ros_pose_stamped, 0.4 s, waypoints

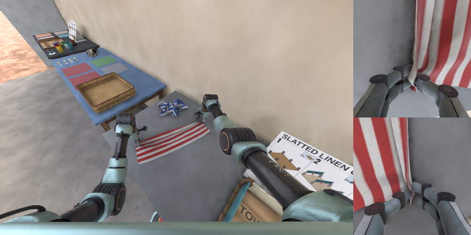R 710 -170 25, 20 9 -98, 88 41 22, 0, tips 0 -9 146, 12 6 147, -12 8 149. L 514 249 26, 2 1 -100, -90 -43 -3, 0, tips 0 5 145, 12 -4 147, -12 -4 146. Base. Head 0 48. Camera 137 3 694, 66 0 -75, 0 -100 0
right_pose: {position: {x: 0.7099, y: -0.1704, z: 0.0250}, orientation: {x: 0.533, y: 0.839, z: 0.093, w: 0.058}}
right_gripper: {position: 0.0000}
right_thumb: {thumb_x: 0.0000, thumb_y: -0.0090, thumb_z: 0.1464}
right_index: {index_x: 0.0115, index_y: 0.0056, index_z: 0.1472}
right_middle: {middle_x: -0.0115, middle_y: 0.0080, middle_z: 0.1490}
left_pose: {position: {x: 0.5136, y: 0.2487, z: 0.0256}, orientation: {x: -0.844, y: 0.536, z: -0.007, w: 0.012}}
left_gripper: {position: 0.0000}
left_thumb: {thumb_x: 0.0000, thumb_y: 0.0052, thumb_z: 0.1451}
left_index: {index_x: 0.0115, index_y: -0.0038, index_z: 0.1465}
left_middle: {middle_x: -0.0115, middle_y: -0.0038, middle_z: 0.1463}
base: {forward: 0.0000, left: 0.0000, turn_left: 0.000}
head: {pan: -0.001, tilt: 0.838}

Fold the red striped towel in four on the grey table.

right_pose: {position: {x: 0.7058, y: -0.1725, z: 0.0284}, orientation: {x: 0.532, y: 0.839, z: 0.095, w: 0.060}}
right_thumb: {thumb_x: 0.0000, thumb_y: 0.0236, thumb_z: 0.1258}
right_index: {index_x: 0.0115, index_y: -0.0185, index_z: 0.1332}
right_middle: {middle_x: -0.0115, middle_y: -0.0221, middle_z: 0.1324}
left_pose: {position: {x: 0.5086, y: 0.2472, z: 0.0291}, orientation: {x: -0.844, y: 0.536, z: -0.008, w: 0.014}}
left_thumb: {thumb_x: 0.0000, thumb_y: -0.0235, thumb_z: 0.1260}
left_index: {index_x: 0.0115, index_y: 0.0186, index_z: 0.1332}
left_middle: {middle_x: -0.0115, middle_y: 0.0197, middle_z: 0.1332}
base: {forward: 0.0076, left: 0.0035, turn_left: -0.001}
